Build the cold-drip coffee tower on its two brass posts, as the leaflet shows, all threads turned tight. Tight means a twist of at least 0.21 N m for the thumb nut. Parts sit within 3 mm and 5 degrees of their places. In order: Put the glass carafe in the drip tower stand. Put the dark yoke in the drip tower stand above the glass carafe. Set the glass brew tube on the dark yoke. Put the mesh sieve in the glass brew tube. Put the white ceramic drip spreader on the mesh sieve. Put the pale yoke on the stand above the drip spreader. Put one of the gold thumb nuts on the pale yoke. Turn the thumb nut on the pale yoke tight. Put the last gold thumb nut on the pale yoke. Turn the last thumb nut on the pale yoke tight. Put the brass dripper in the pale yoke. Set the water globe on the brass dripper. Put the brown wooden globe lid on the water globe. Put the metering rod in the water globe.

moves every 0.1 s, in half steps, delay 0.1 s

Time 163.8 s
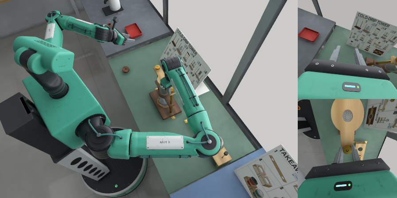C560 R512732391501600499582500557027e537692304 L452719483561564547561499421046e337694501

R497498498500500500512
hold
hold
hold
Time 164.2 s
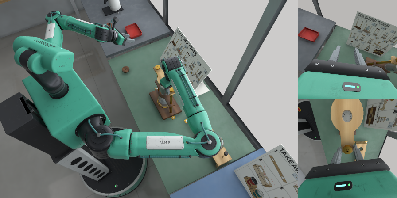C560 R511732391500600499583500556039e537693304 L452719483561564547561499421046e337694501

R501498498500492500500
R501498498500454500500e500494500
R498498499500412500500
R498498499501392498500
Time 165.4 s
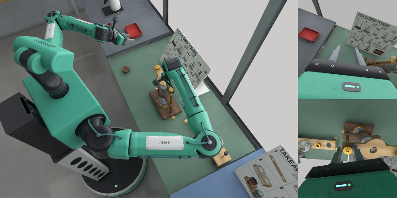C560 R512732391500600500428500569039e538692304 L452719483561564547561499421046e337694501

R498498499500388500500
R498498499500386500500
R498500499500388500500e500498503
R500500497500388500500
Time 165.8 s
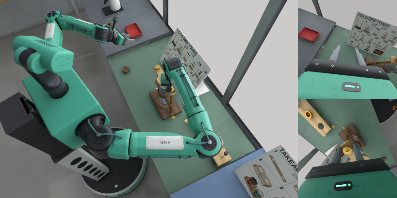C560 R511732391499600500400499494039e537692304 L452719483561564547561499421046e337693501

R500498497498388499500
R498498496498388499500
R498498499500386500500
R498498499500386500500e500496503
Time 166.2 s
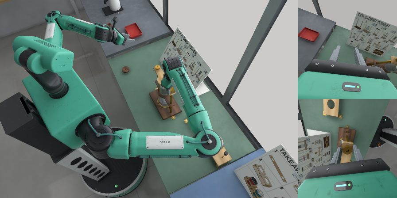C560 R511732391499600499436499423039e538691304 L452719483561564547561499421046e337693501

R500498497500386500500
R498498496500386500500
R498500496500386500500
R498498499500386500500e500498503
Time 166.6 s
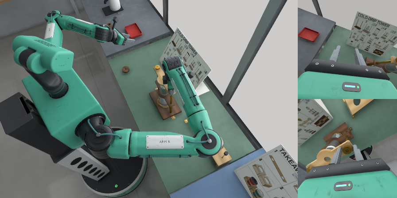C560 R511732391499600498514499401039e538691305 L452719483561564547561499421046e337693501

R498498499500388500500
R500498497500388500500
R500498497500388500500
R500498497500388500500e500498500
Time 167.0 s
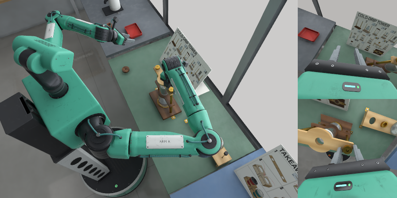C560 R511732391500600498583499444039e538691305 L452719483561564547562499421046e337693501

R500498497500394500500
R500498497500432500500
hold
hold
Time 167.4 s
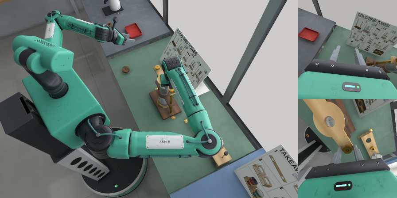C560 R512732391501600499600499510039e538691304 L452719483561564547561499421046e337693501

hold
R498500499500500500479
hold
hold
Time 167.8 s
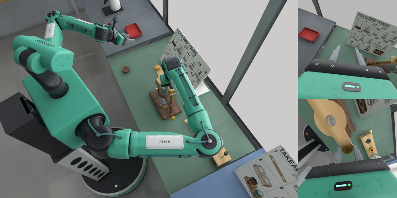C560 R512732391501600499599499511027e538691304 L452719483561564547561499421046e337693501

hold
R498498499500524500500
R498500499500564500500
R498500499500592500500e500498503
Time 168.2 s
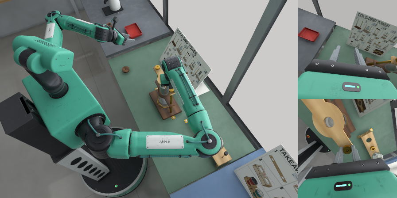C560 R512732391501600499600499499026e538691305 L452719483561564547561499421046e337693501

R498500499500602500500
R498500499501602498500
R498500499501604498500
R498500499501604498500e501498498
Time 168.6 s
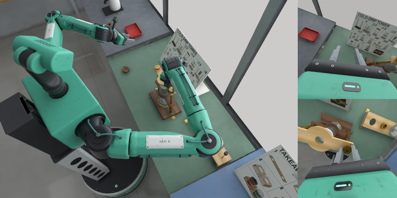C560 R511732391500600498573499432026e538691305 L452719483561564547561499421046e337693501

R498500499500604500500
R500500497500604500500
R501500498500604500500
R501500498501606498500
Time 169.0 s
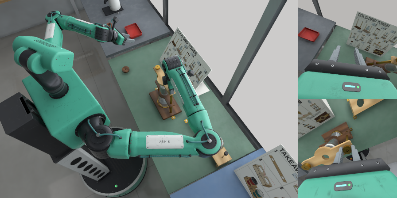C560 R511732391499600498506499400026e538691305 L452719483561564547562499421046e337693501

R501500498501606498500e500500500
R500500497500604500500
R500500497500604500500
R500500497501604498500
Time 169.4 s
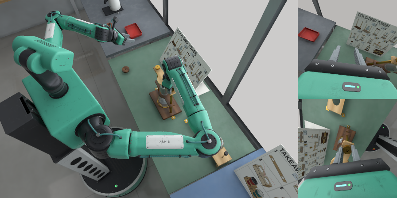C560 R511733392499600499435499424026e538691305 L452719483561564547561499421046e337693501

R501500496501606498500e501496496
R500500497502596501500
R500498497502574501500
R500498497500554500500
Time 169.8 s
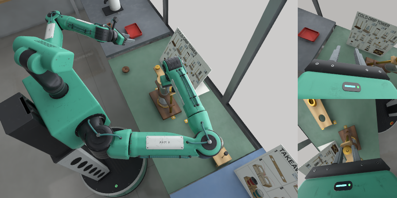C560 R511733392499600500402499483027e538691304 L452719483561564547561499421046e337694501

R500498497500540500500
R498498499500526500500
R498498499500514500500
hold
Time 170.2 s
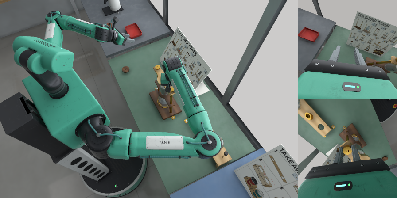C560 R512733391499600500400499508027e538692304 L452719483561564547561499421046e337694501

hold
R500498497500516500500
R500498497500530500500
R500498497500526500500
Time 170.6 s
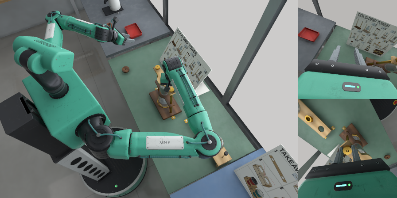C560 R512733391499600500401499516027e538692304 L452719483561564547561499421046e337694501

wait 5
R501498498
hold
hold
R501498498500502500520
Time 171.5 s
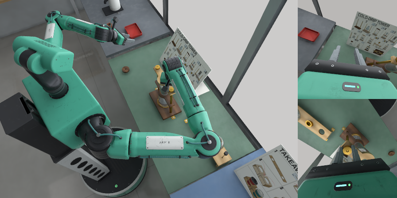C560 R511733391499600500403499523026e538692304 L452719483561564547561499421046e337694501

hold
R500498497
hold
R498486496
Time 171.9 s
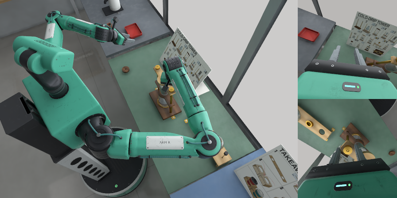C560 R512733391499600500403499524046e538692304 L452719483561564547561499421046e337694501

R500464497
R504448491500494497500
R513446482494480491500e502456501
R522456474491472488500e500442490
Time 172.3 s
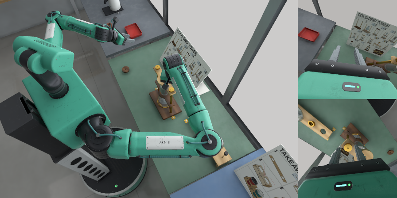C560 R512726391500600500403500523046e538689304 L452719483561564547561499421046e337694501

R524472471490468487500e499448484
R527484470488466486500e497450483
R527488470488466486500e497462488
R528488469488466486500e496466482
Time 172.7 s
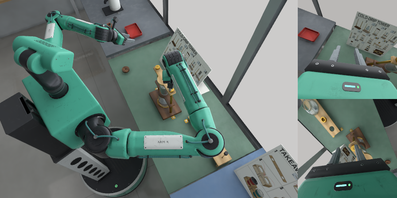C560 R517720385510599494400510500046e537677301 L452719483561564547561499421046e337693501

R527488470488466486500e494460481
R527488470488466486500e494466481
R526488472488466486500
R526492472487466488500
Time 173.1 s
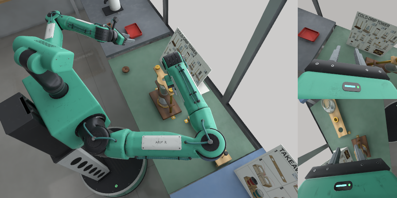C560 R523718379522597489405518474046e536670297 L452719483561564547562499421046e337693501

R529492471488466486500
R529496471490466487500
R526500472490466487500
R525504473488466486507
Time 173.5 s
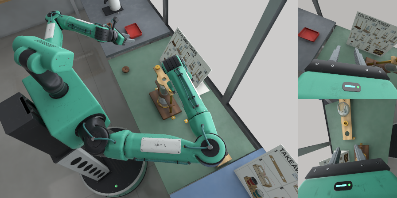C560 R529717374534593488417523449046e536669291 L452719483561564547561499421046e337693501

R525508473488466486500
R526516475490466487500
R527524473490466487500
R525532473490466487500
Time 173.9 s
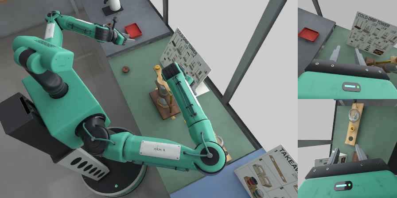C560 R535719368545589491435525428053e534670284 L452719483561564547561499421046e337693501

R523544475488466486500e493516465
R525556476489466484500e492518464
R526566475491466486500
R523570475490466487500
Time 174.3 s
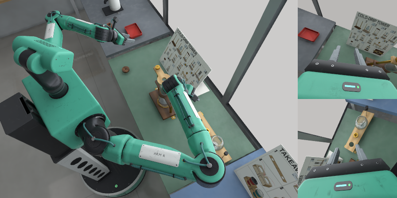C560 R541728363556583496458524412053e533674276 L452719483561564547561499421046e337693501

R523574475490466487500
R524574478490466487500
R524574478490464487500
R522574477490464487500
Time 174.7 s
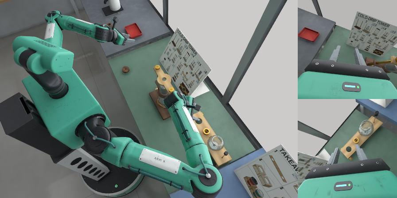C560 R547744358563577504483519403053e530681268 L452719482561564547561499421046e337693501

R522572477491466486500
R522572477491466486500e486518472
R522574477490466487500
R522572477490466487500
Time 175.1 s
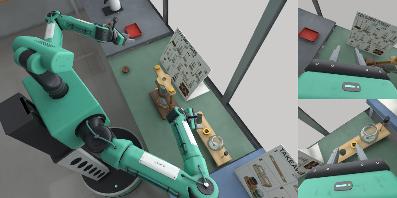C560 R552760354568572515510511401053e527686260 L452719482561564547561499421046e337693501

R520568480491468488500
R516556482493474490500
R511538488495482494500
R505520494496490495500
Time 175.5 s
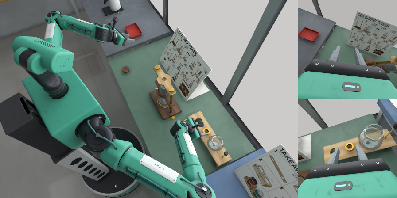C560 R557775349569567526533502406053e524690256 L452719482561564547561499421046e337693501

R501508496
hold
hold
hold
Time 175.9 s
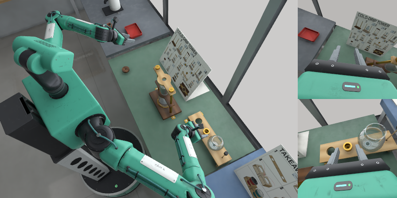C560 R558778348570566528537500407053e524691255 L452719482561564547561499421046e338693501

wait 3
R497498500
hold
R499498502
hold
hold
R509508504
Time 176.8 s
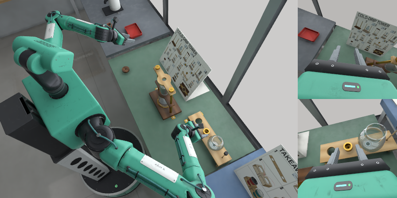C560 R558778349570566528537500407053e524691256 L452719482561564547561499421046e338693501

R522520511
R525528513
R522532511499502502500
R517530507
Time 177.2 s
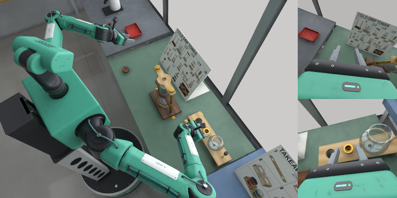C560 R562781350570566527537500407053e526693259 L452719483561564547562499421046e338693501

R512528504
R506526502e509510524
R506520502e509506524
R503510502
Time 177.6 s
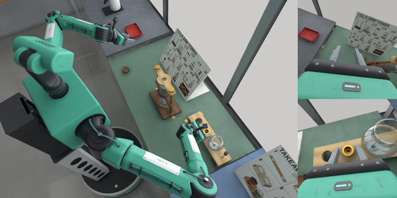C560 R565788352570567526536499407053e528695264 L452719482561564547561499421046e338693501

hold
hold
R497498498500500500474
R498498499
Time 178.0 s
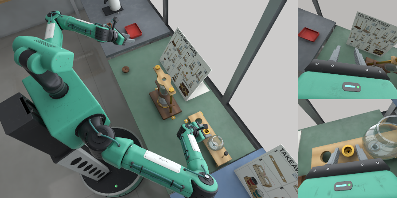C560 R565790352570567527536499407053e529695265 L452719482561564547561499421046e337693501

hold
hold
R498496499
R498486499
R498472499
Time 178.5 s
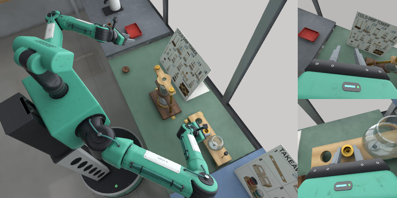C560 R565790352569567527536499407037e529695265 L452719482561564547562499421046e337693501

R500458500
R498450499
R498450499500500497500
R498460499
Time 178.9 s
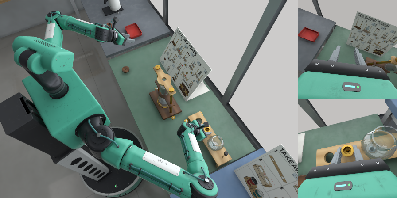C560 R565782352569567527536499407037e527692262 L452719482561564547561499421046e337693501

R500476500
hold
hold
hold
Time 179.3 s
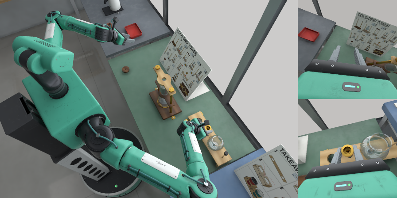C560 R565777352570566526536499407037e526690260 L452719482561564547562499421046e337693501

R494480511500498500500
R489460524500496500500
R486438539500494500500
R483426547500492500500
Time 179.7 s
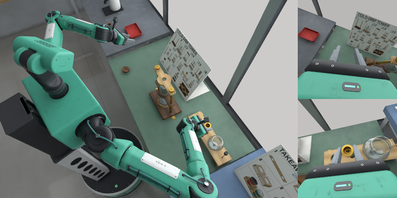C560 R564772355569567528538499408037e527689260 L452719482561564547562499421046e338693501

R481414556500490500500e512468521
R479410559500490500500e511464526
R478406561500490500500e513462532
R478408561500488500500e512464531
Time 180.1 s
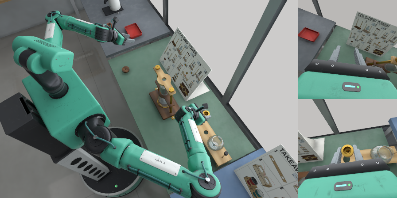C560 R560755368567567532544499410037e529683264 L452719482561564547562499421046e337693501

R476406562501488498500e513458537
R473412560501490498500
R462414561500488500500
R452422562500488500500
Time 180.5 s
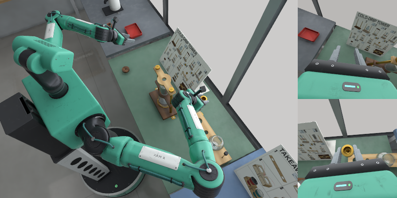C560 R555736381564567538552499414037e531675271 L452719482561564547562499421046e337693501

R439430562500488500500
R429440559500486500500
R417452555500486500500e509466562
R409462552500486500500e507466568
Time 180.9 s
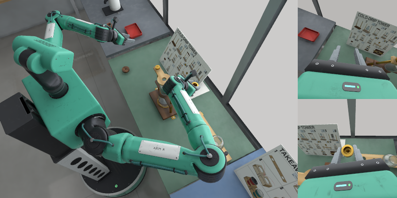C560 R542722394560567544560499420037e533667281 L452719483561564547562499421046e337693501

R402472549500486500500e506470576
R400480545500486500500e505474578
R399486542502486501500e501478580
R403488540502488501500
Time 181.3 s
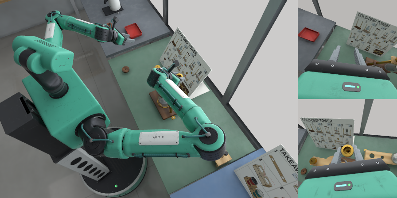C560 R521717405555567550568499426037e534660297 L452719483561564547562499421046e337693501

R415492534500488500500
R433498527500490500500
R459508515
R482516504
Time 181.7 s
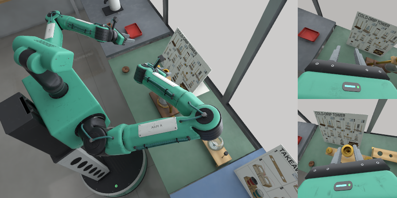C560 R505716413551567554573500432037e534657312 L452719483561564547562499421046e338693501

R494518498
R498516496
R500510497500498500500
hold
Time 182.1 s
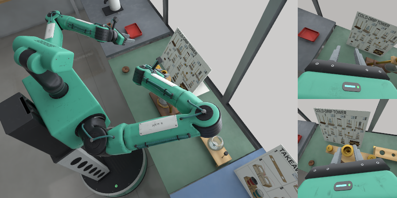C560 R504720413551567554573500432037e534659316 L452719483561564547561499421046e337693501

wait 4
R499498494
hold
hold
hold
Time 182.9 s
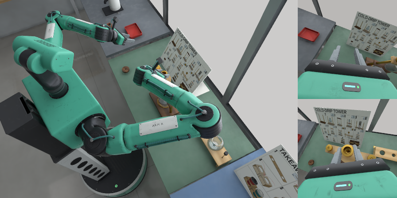C560 R504720413550567554574500432037e534660315 L452719483561564547561499421046e337693501

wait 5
R499502502
R499506504503500500500
R499512504
R500514500
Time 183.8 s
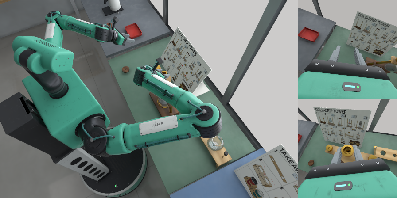C560 R504722414550567555574500432037e534661316 L452719483561564547561499421046e337693501

R500514497
R498514496
R497516498
R498516499
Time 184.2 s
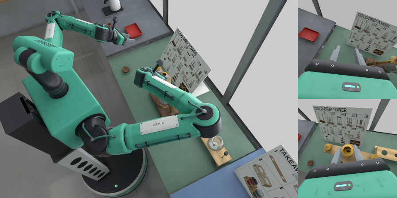C560 R504725414550567555574500432037e535663317 L452719483561564547561499421046e337693501

R500514497
R500514497
R498514496
R500512497
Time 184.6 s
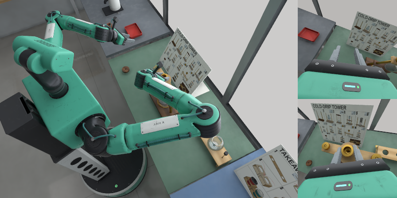C560 R504729414550567555574500432037e535665318 L452719483561564547561499421046e337693501

R500506497
hold
hold
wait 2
R500500497500500500519
